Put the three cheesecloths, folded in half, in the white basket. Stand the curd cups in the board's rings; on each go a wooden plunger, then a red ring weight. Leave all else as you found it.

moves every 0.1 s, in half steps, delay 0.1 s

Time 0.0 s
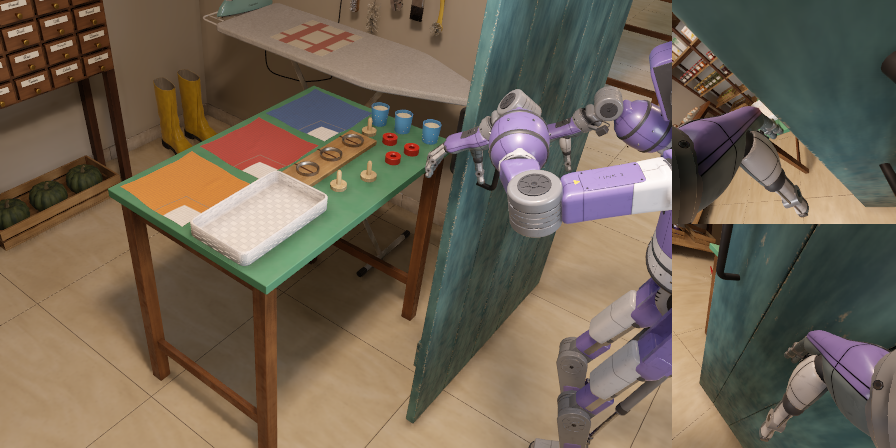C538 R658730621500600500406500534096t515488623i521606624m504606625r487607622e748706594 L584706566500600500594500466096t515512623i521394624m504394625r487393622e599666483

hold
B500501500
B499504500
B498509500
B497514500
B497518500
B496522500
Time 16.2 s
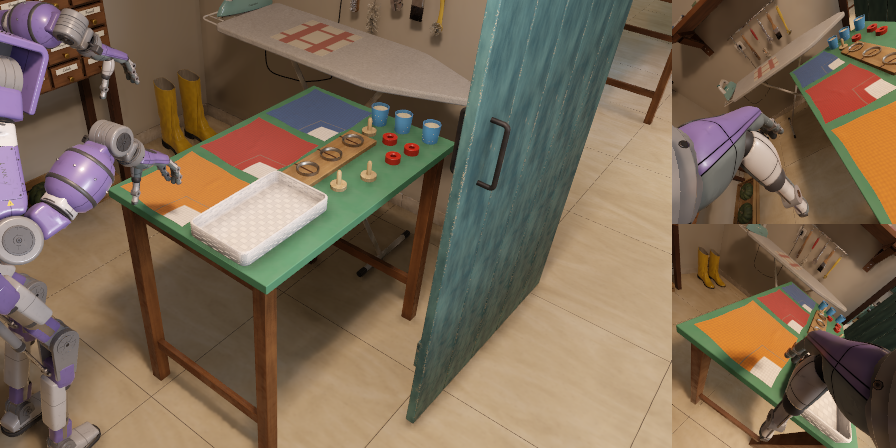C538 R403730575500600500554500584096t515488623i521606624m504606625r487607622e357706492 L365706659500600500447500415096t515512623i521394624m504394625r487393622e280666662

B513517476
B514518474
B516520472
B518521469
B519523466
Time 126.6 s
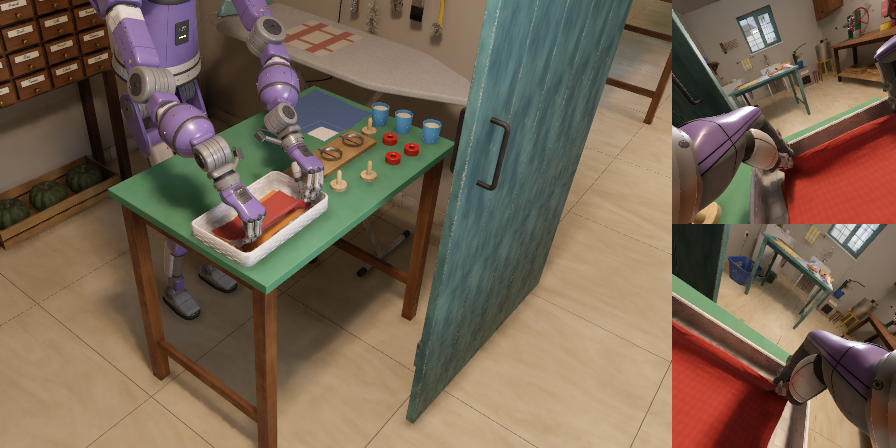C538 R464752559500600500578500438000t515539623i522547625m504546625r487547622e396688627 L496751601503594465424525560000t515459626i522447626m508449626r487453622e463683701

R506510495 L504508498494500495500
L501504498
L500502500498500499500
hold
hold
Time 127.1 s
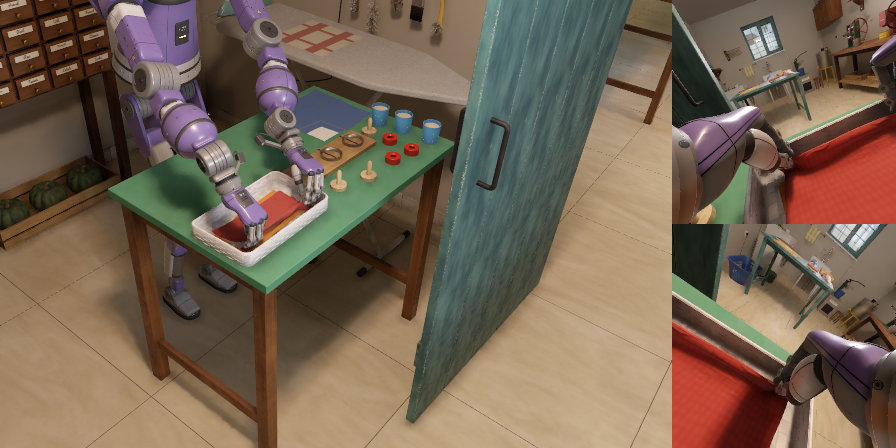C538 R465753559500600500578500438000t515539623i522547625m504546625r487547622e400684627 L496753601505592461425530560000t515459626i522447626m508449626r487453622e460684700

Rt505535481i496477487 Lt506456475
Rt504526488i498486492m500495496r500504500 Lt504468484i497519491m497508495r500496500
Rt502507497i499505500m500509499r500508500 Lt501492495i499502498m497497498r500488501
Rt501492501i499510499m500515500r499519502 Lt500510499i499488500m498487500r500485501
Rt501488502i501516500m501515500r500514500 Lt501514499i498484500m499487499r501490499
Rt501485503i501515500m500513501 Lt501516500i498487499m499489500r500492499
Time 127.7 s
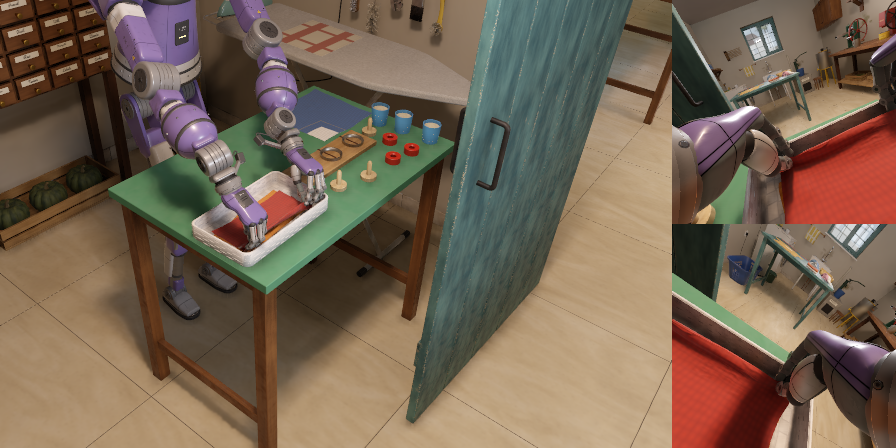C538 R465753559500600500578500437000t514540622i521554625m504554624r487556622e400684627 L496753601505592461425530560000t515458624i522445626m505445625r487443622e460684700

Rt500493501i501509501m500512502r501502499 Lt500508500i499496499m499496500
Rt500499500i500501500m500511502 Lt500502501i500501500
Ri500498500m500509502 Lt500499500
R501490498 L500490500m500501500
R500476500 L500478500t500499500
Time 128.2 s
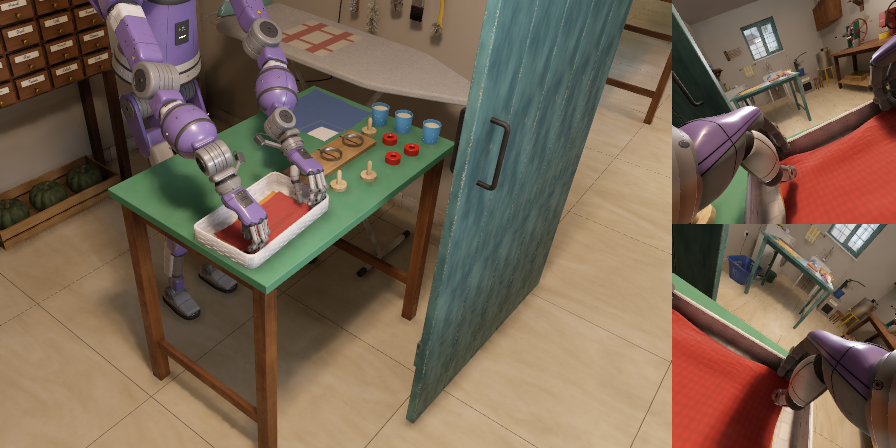C538 R465753559500600500578500437023t515529624i521565625m504568625r488565622e400685627 L496753601505592461425530560022t515472624i521435626m504435625r487435621e460684700

R499466502m500500501 L502468501e543488519
R499460502m500495500 L499462502500500503500e545482520
R499462502 L498462503505502504500e535482516
R498466503m500496499 L498466503509500501500e524480508
R494472508 L495470506513498502500e519478501
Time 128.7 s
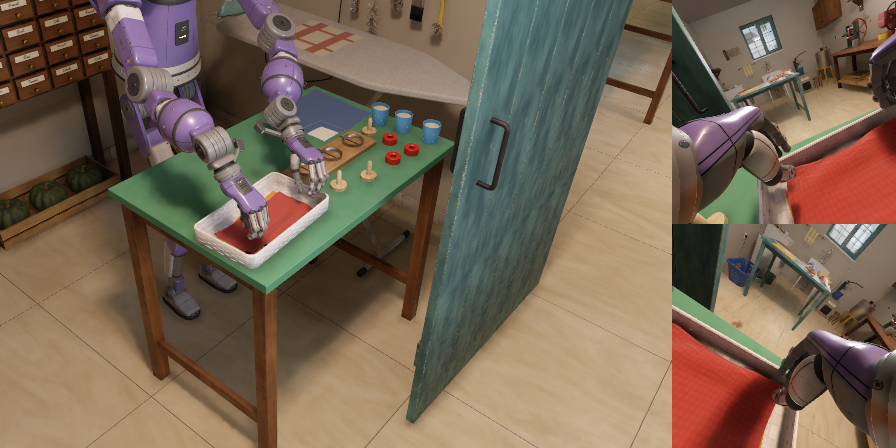C538 R465745559500600500578500437022t515529624i521565625m504567626r488565622e395688627 L496745601504592462425528560021t515471625i521435626m504435625r487435621e470681705

R491474513 L493472510516498502500e517476500
R490470517 L489470515518500503500
R487474525 L486474522520500503500
R485476531 L486476527520498503500
R480478535 L482478531519498504500
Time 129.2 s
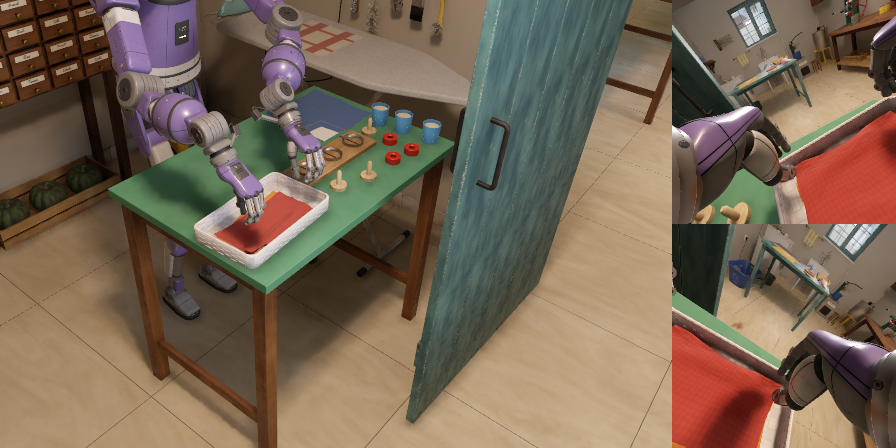C538 R462736564500600500578500437021t515529624i521565625m504565625r488565622e389693628 L493737606503597478424517563021t515471625i521435626m504435625r487435621e475675705

R477482538 L481480536519498504500
R478484543 L480482540520498503500
R477486545 L478486541518498503500
R478490541 L480490537515498503500
R484496533 L484494528513500502500
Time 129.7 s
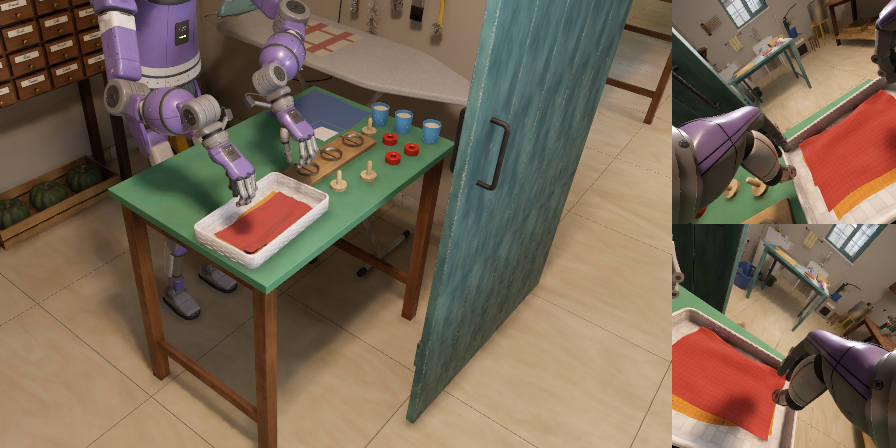C538 R457732574500600500578500437021t515529624i521565625m504565625r488565622e379700631 L488732616501600493423505563021t515471625i521435626m504435625r487435621e481672709

R488498523 L489496522509500501500
R493500512 L493498512504500501500e506490502
Le503492500
R500500500
hold
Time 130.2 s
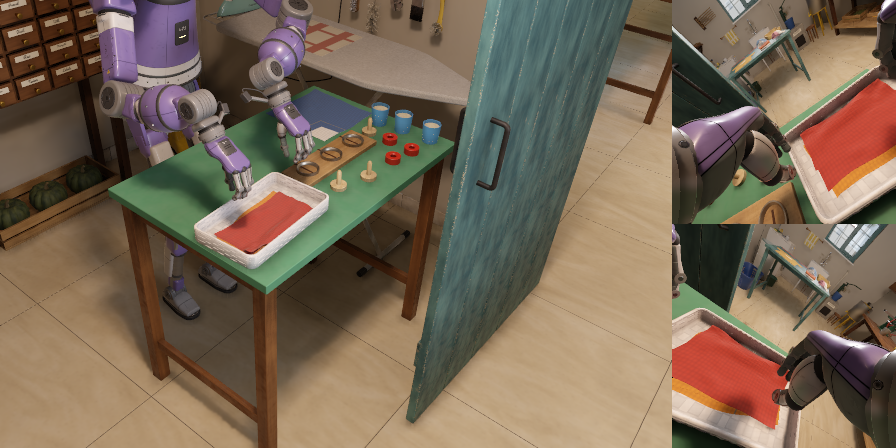C538 R454731579500600500578500437021t515529624i521565625m504565625r488565622e375702634 L486731621500600500422500563021t515471625i521435626m504435625r487435621e483670710

R500500503t500497500i500503500m500503500r500504500 L500500503t500503500i500497500m500497500r500497500
R507500518 L507500518
R513500537r500503500 L514500535
R520500557499500502500 L520500557
R525500571 L524500572
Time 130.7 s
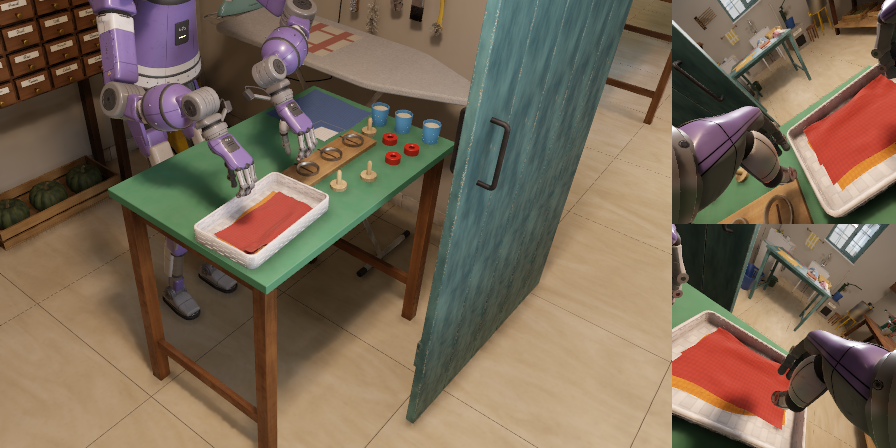C538 R456731584500600500578500437027t515526624i521568625m504568625r488569622e375704635 L488731626500600499422500563027t515474625i521432626m504432625r487432622e485670714

R525500578 L528500580e544496572
R525500578 L528500577e538492570
R525500578 L526500576e532494571
R523500577 L525500575e527496572
R523502577 L525502578e524494572
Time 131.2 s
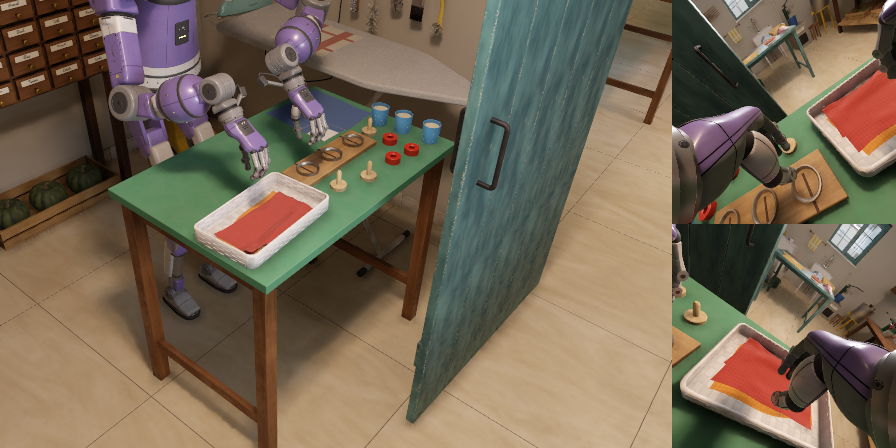C538 R463731605500600499578500437027t515526624i521568625m504568625r488569622e378709643 L495731647500600499422501563027t515474625i521432626m504432625r487432622e496670733

R523500577 L525500578502498501500
R523500577 L523500577
R523500577e514508525 L523500577
R521502580e511504515 L522500578
R521500580e509498504 L522500578
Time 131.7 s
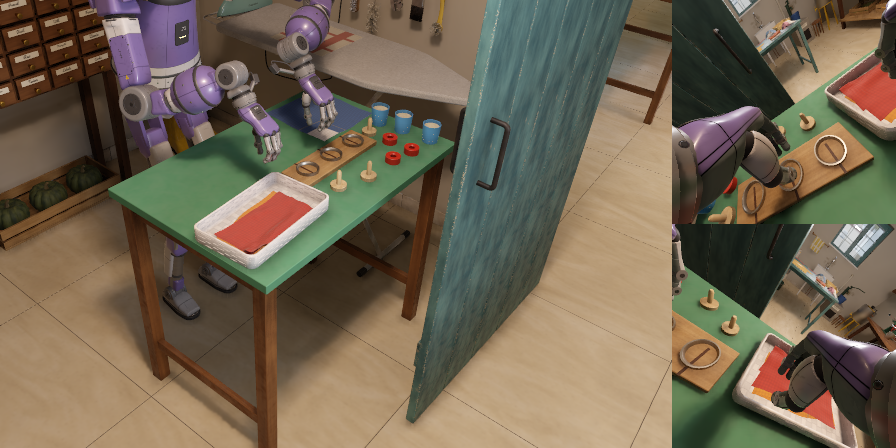C538 R469731625500600499578500437027t515526624i521568625m504568625r488569622e382713652 L502731667500600500422500562027t515474625i521432626m504432625r487432622e501668753

R519500579e513498502 L522502578
R522500575e518496503 L523500577
R521502577e521494498 L521502577
R519498576e524488491 L521498577501500498500
R518502577e527486490 L521502577
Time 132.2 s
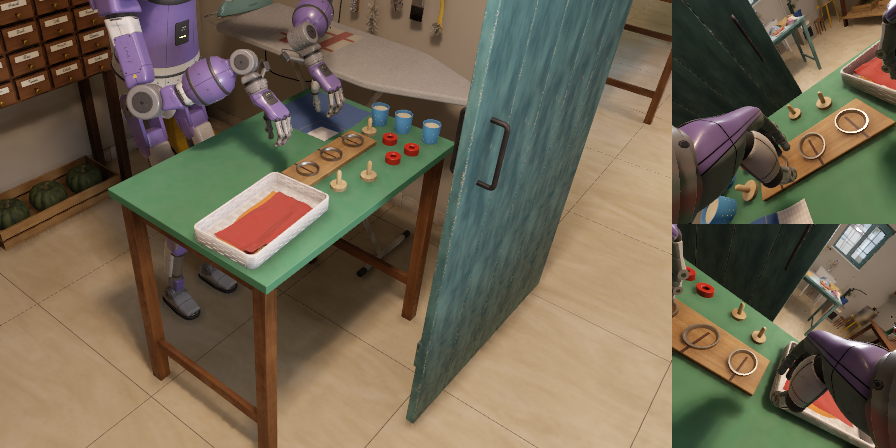C538 R475732646499600499578500437027t515526624i521568625m504568625r488569622e386712652 L508731688500600500422500562027t515474625i521432626m504432625r487432622e501664774

R518502577e531492505 L520500574
R519506579e532500528 L521504577
R519508579e531506542 L519508579
R520510581e530506547 L521512580
R519514583 L520516581
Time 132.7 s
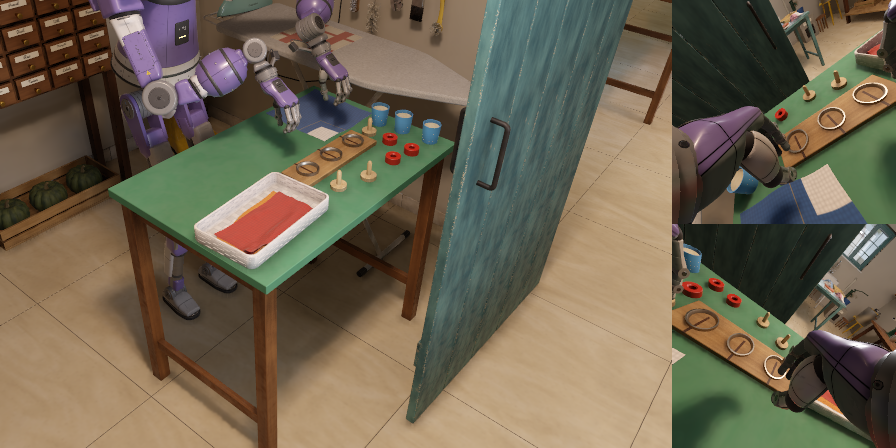C538 R479732665500600499578500437027t515526624i521568625m504568625r488569622e394711656 L513732707501600500422500562027t515474625i521432626m504432625r487432622e495658794

R519516583 L520516581
R517520585e528498540 L519518583
R515522581e532488521 L518522580
R515524578e536482512 L517524579
R512526575e539480511 L515526575
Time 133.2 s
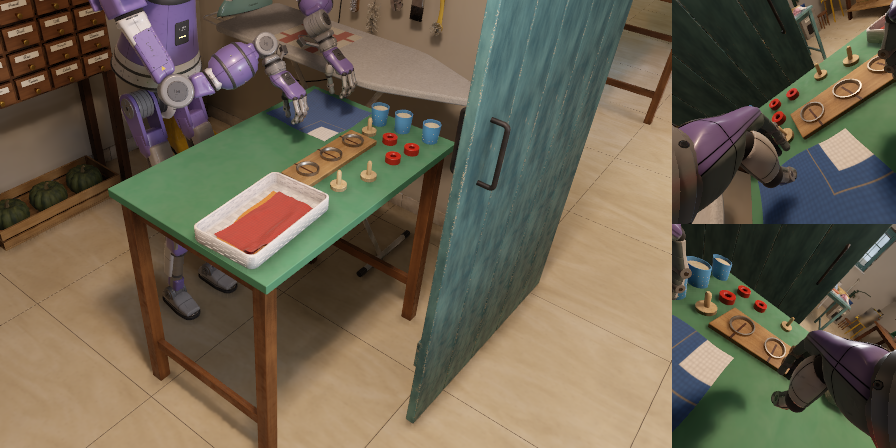C538 R485738689500600499578500437027t515526624i521568625m504568625r488569622e402711667 L518737731500600500422500562027t515474625i521432626m504432625r487432622e486652809

R508528573e538480513 L510528571
R506528569e535480516 L509528569
R504530565e533480519 L506530566
R503536564e532480521 L503538564
R500542557e520488527 L499544559
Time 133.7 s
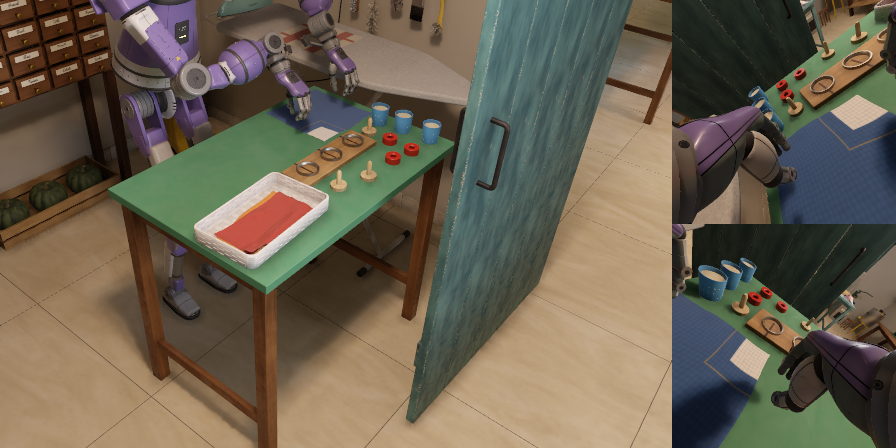C538 R487746708500600499578500437027t515526624i521568625m504568625r488569622e412705671 L521745750500600500422500562027t515474625i521432626m504432625r487432622e480647816

R495548551502500501500e506500536 L497548552
R494550545e497506538 L493550547
R495542534 L495540534
R495530524 L495530524
R496514512 L498516513
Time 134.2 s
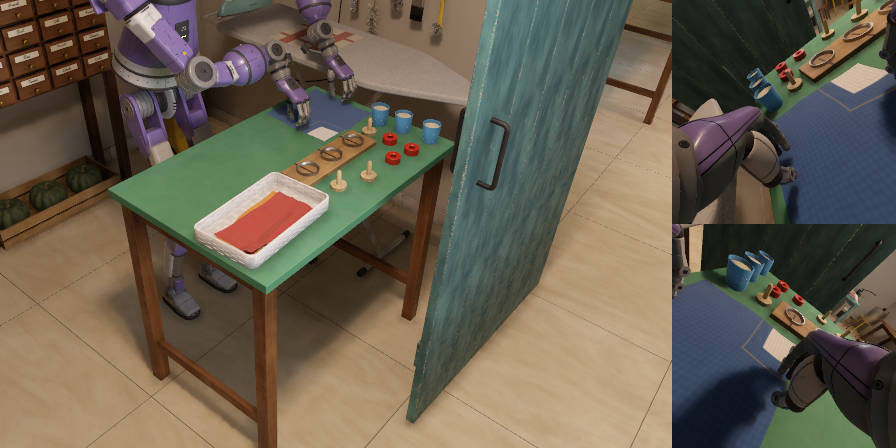C538 R486758720499600499578500437027t515526624i521568625m504568625r488569622e414705680 L520757762500600500422500562027t515474625i521432626m504432625r487432622e479649816

R499504504
hold
hold
L501502498
R502506501 L502508497
R502510501 L502514497
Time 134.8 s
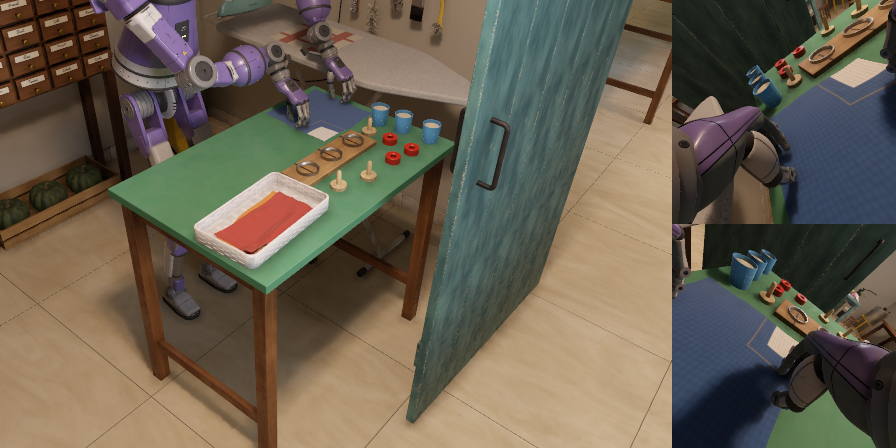C538 R486759721499600500578501437027t515526624i521568625m504568625r488569622e414705682 L520758763500600500422500562027t515474625i521432626m504432625r487432622e480650816

R500510503 L501512498
R500506500 L502508501
R500504500
R500506500 L500504500
hold
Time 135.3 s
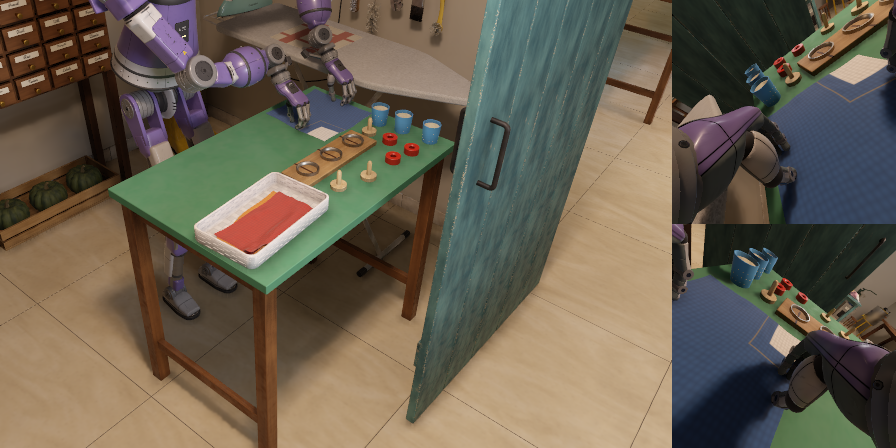C538 R486761721499600500578500437027t515526624i521568625m504568625r488569622e414705683 L520761762500600500422500562027t515474625i521432626m504432625r487432622e481651814

hold
hold
Ri499500501
R500504500
Ri499501501
hold
Ri500501500
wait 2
Ri501502500
R498504499500500500500
Li500499500
R498506499
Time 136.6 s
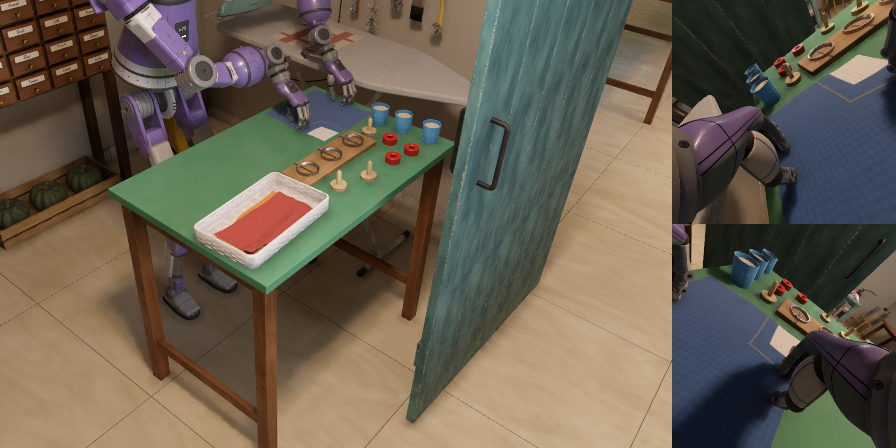C538 R486761722500600500578500437027t515526624i521568625m504568625r488569622e414705683 L520761762500600500422500562027t515474625i521432625m504432625r487432622e481651814

hold
Rm500499500 Lt500500499
L500504500
hold
Ri500500501 Lt500500501
Rt500504500i500496500m500495500r500495500 Lt500497501i500504500m500504500r500505500
Ri500495500
Rt500504500i500494500m500495500r500495500 Lt500495500i500505500m500505500r500505500
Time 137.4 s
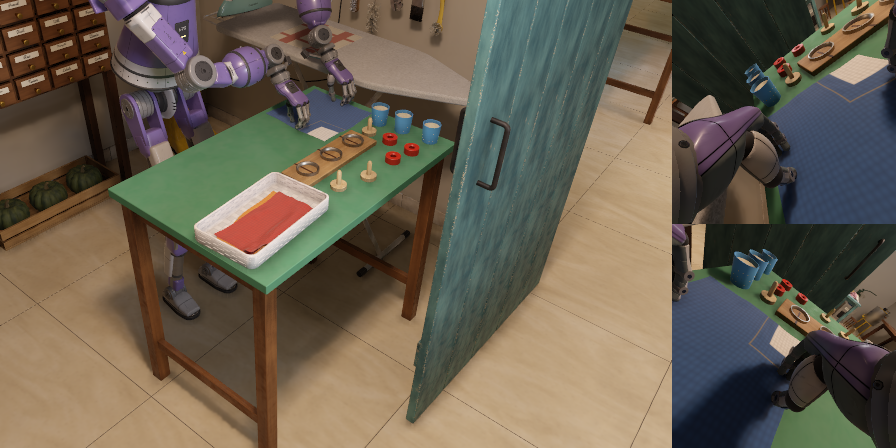C538 R486761722500600500578500437024t515527624i521567626m504566625r488566622e414705683 L520761762500600500422500562025t515474625i521433625m504434625r487434622e481651814

R500504500t500505500i500493500m500495500r500495500 Lt500494500i500505500m500505500r500505500
Ri500498499m500495500r500495500 Li500505500r500505500
Rt500504500m500495500r500495500 L500504500t500493499i500506500m500505500r500505500
Rt500504500m500495500r500494500 L501502498498500499500t500498499i500506500m500505500r500505500
Rt500504500m500495500r500494500 Li500506500m500505500r500505500
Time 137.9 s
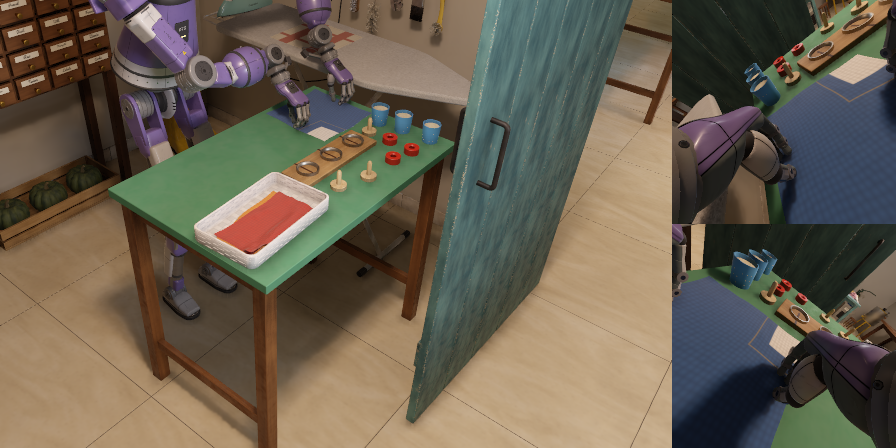C538 R486761721500600500578500437014t515533624i522566626m504558625r488558622e414705683 L520760763500600501422500562015t515471625i521440626m504441625r487442622e481651814

Rt500504500m500495500r500494500 L501502498i500507500m500505500r500505500
R498506499t500505500m500495500r500494500 Li500507499m500505500r500505500
Rt500506500i500501500m500495500r500494500 Li500508499m500505500r500505500
R500504497t500507499m500495499r500495500 Li500508498m500505500r500506500
Rt501504499m500499500r500501500 Lm500505500
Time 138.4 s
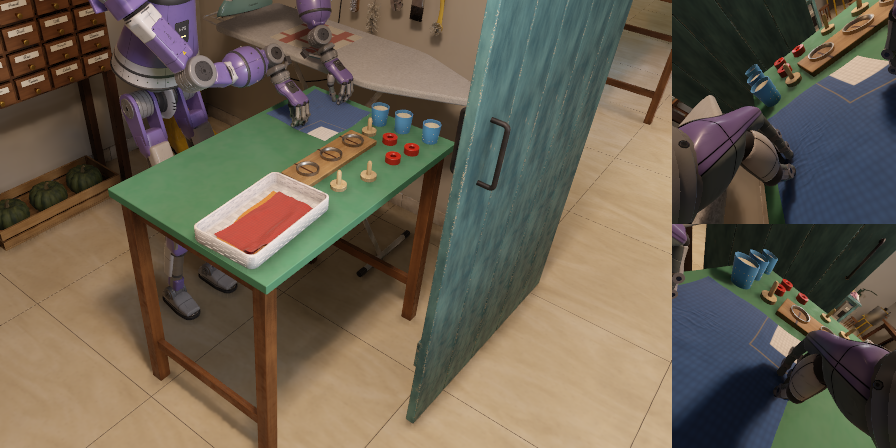C538 R486761722500600500578500438008t515535625i521565625m504551626r487550622e414705683 L520761762501600500422501562007t515470624i521448626m504448625r487449622e481651814

Rt502519493i499490498m500496498r500504499 Lt501488497i499506497m501503498
Rt504532484i499482494m501492495 Lt502473491i498512495m501506496
Rt506538477i499477491m501489493r500502500 Lt505462482i498518490m501509494
Rt504528482 Lt505465482i498520489m501509495
Rt503524484i498483492m500493496 Lt506468482i498523487m501509495
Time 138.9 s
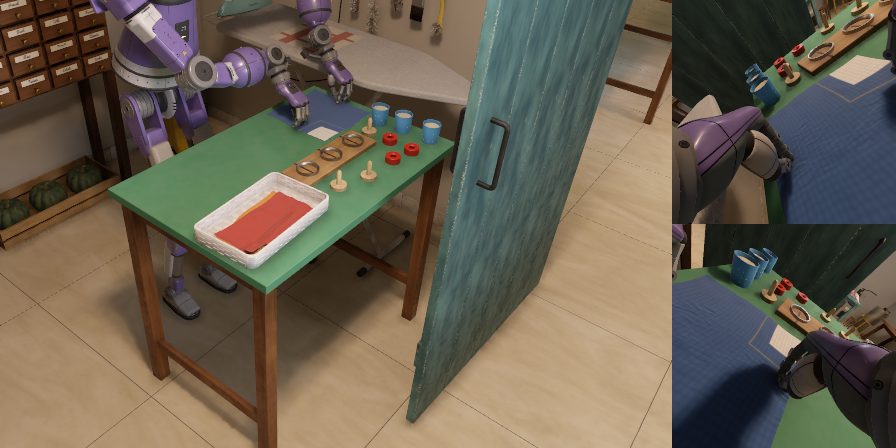C538 R486761721500600500578500437000t517554618i522559624m505543621r487552621e414705683 L520761762501600500422501562000t514459622i520453625m503455623r487453622e481651814

Rt499487507i498501502m499505505r500496500 Lt506469482m502509496
R500498500t499488507i499500501r500495500 L500498500t507469482i498520488m502506496r500496500
R500496500i500498501 L500494500m501507495
Rt499496503i500494500 Li497524487m500511494r500501500
hold
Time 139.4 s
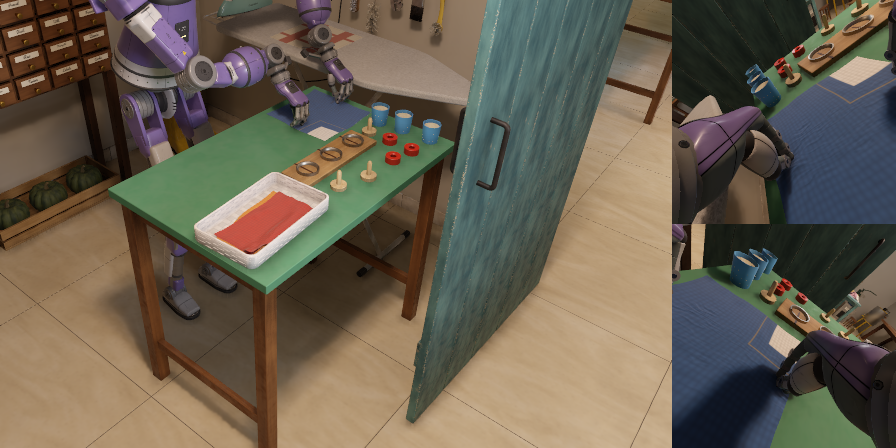C538 R486760721500600500578500437000t516548623i521560626m504544624r487547622e414705683 L520760762501600500422501562000t514456621i521451625m504454623r487450622e481651815

Ri500493499m500502501
R500500500i500492499 L500500500t505472484i498519489m500505495r500497500
Ri500492499 Lt504479489i499513493m500503497
Ri499491498 Lt503488494i500508496m500500499
Rt499502500i499490498m500501501 Lt502497498i502505498m501498501
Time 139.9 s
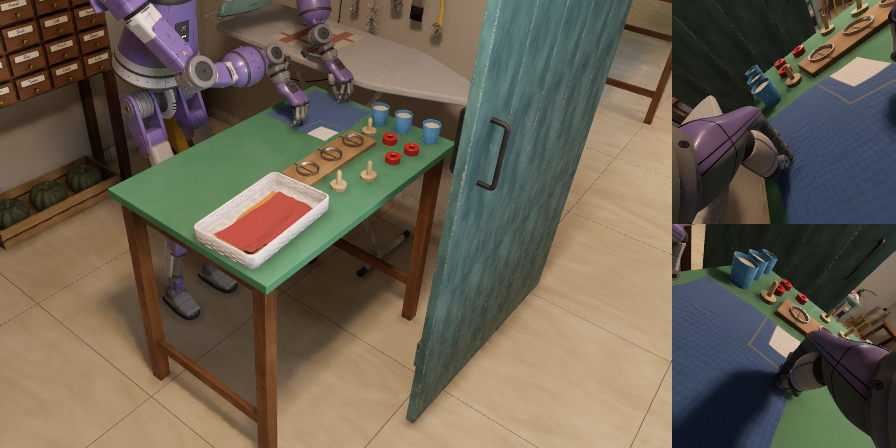C538 R486760721500600500578500437000t516547625i522556627m504545624r487547622e414705683 L520760762501600500422501562000t513455621i518450625m503453623r487450622e481651815

Rt501519492i498485494m500497498 Lt501506501i503501500m500497502
Rt503534483i497477490m501493496 Lt500507501i500499500
Rt505542475i497472486m501491494 Li499499501
Lm500499500
Rt506536477 Lt502488496i499508497m501503498
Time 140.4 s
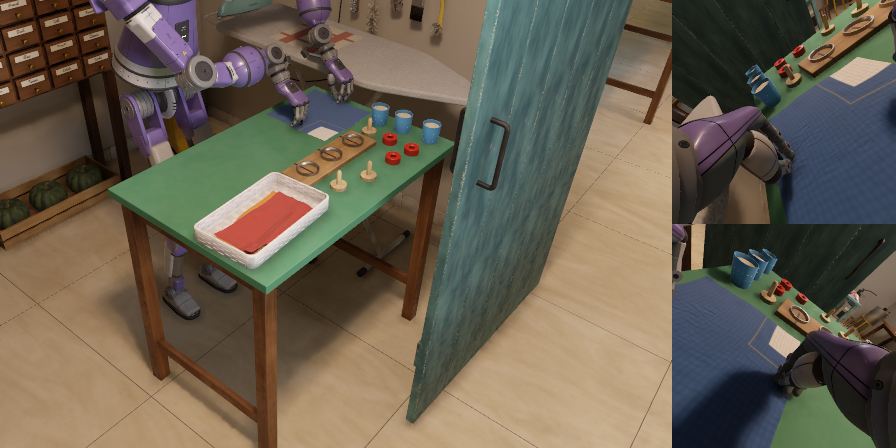C538 R486760721500600500578500437000t515552623i523554627m504543623r487547622e414705683 L520760762501600500422501562000t514461621i522450625m503450626r487449622e481651815

Lt504473488i498517492m501508495
Lt500505503i500498501m500499501
Lt500507503m500497501
Lt501506503i504498501
Lt501501501
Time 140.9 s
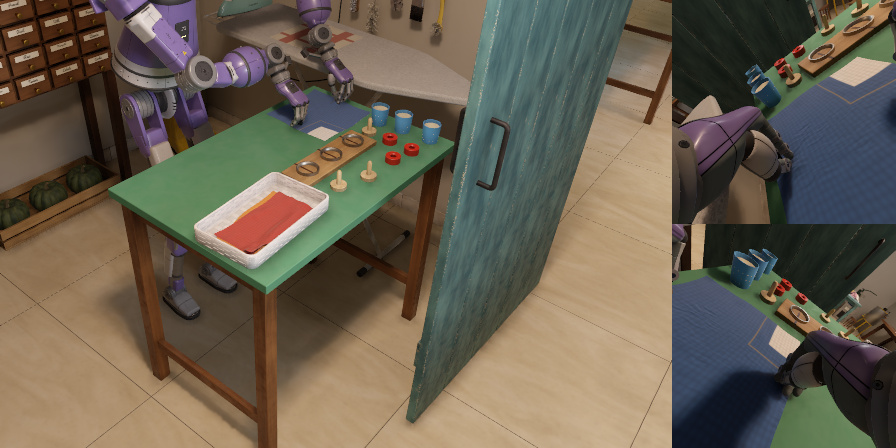C538 R486760721500600500578500437000t514554622i522555627m505539620r487547622e414705683 L520760762501600500422501562000t514462623i521449626m503450625r487449622e481651815

hold
Lt501498500i499500500
hold
Lt500498500i499501499m500501500
hold
Lt501498501i500501499m501501500
Lt501497501i500501500
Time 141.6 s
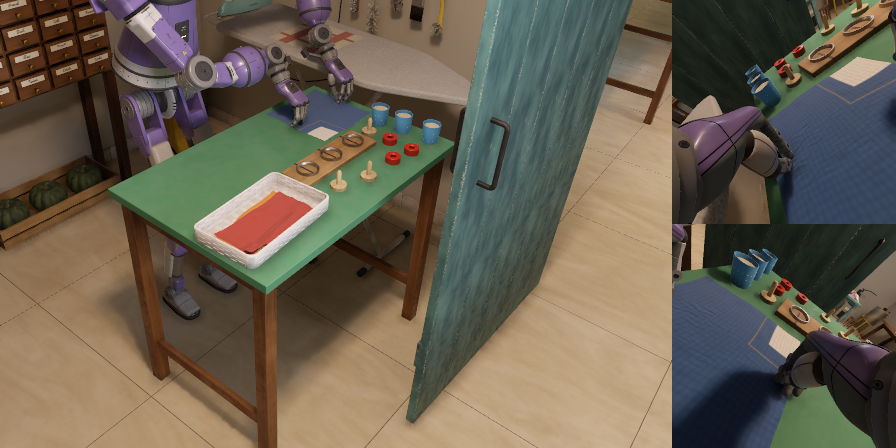C538 R486760721500600500578500437000t514554622i522555627m505539620r487547622e414705683 L520760762501600500422501562000t514460624i521449626m503449625r487449622e481651815

hold
Lt502485494i499511496m500505498
Lt502481492i499513495m500506497
Lt501490496i499508497m500503498
Lt501498499i499504498m500500499
Lt501500499i499502499
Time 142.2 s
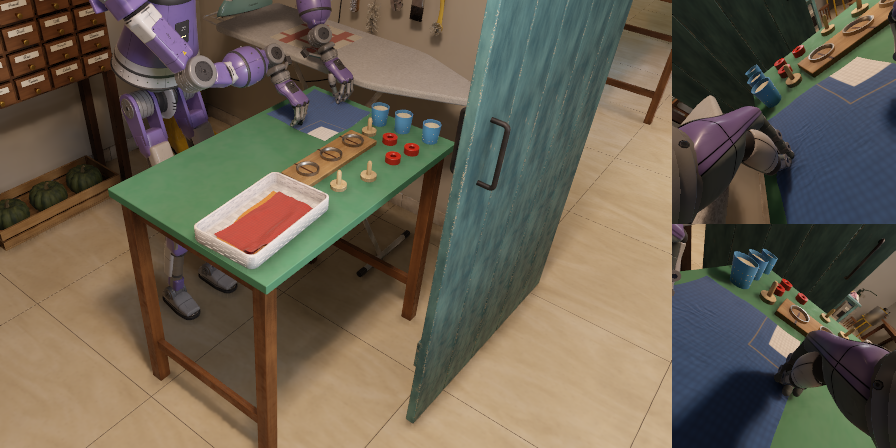C538 R486760721500600500578500437000t514554622i522555627m505539620r487547622e414705683 L520760762501600500422501562000t514456623i522449626m504451625r487449622e481651815

hold
Lm500501500
hold
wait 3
R500496500t507533479i497474487m500497498 L500496500
R502492501t505519489i497483492m499506502r499507501 L500494500t500503501i500496501m500494501r500494500
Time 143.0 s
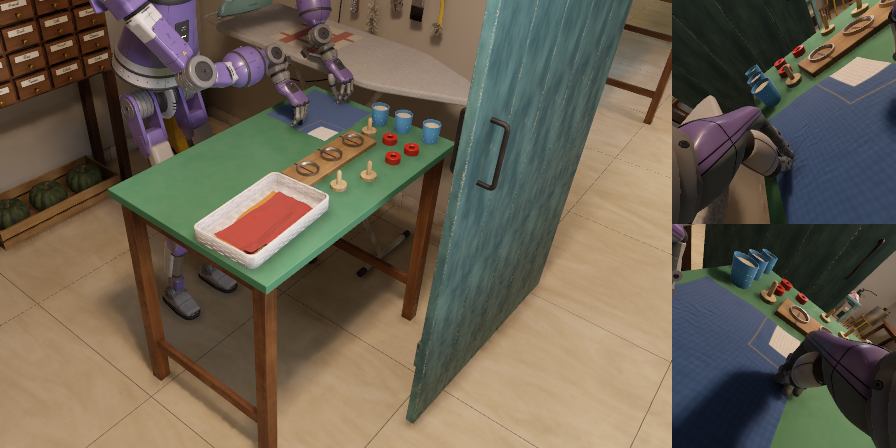C538 R486760721500600500578500437000t514554622i522555627m505539620r487547622e414705683 L520760762501600500422501562000t515458623i522449626m504451625r487449622e481651815

R502492501t502490500i499504499m499522506r500514501 L500494500t500514501i500487501m500488501r500488500
R502494501t502470503i500516499m499534507r500522500 Lt500521501i500480500m500478501r500478501
R501498498t502467503i502515499m498529506 L503500500500500503500t501518500i499482500m500483500r501483500
Rt498471503i500512499m500518502r501509499 L504502498i499488499m500487500r500488499
Rt499487500m500508499r500508499 Lt500504500
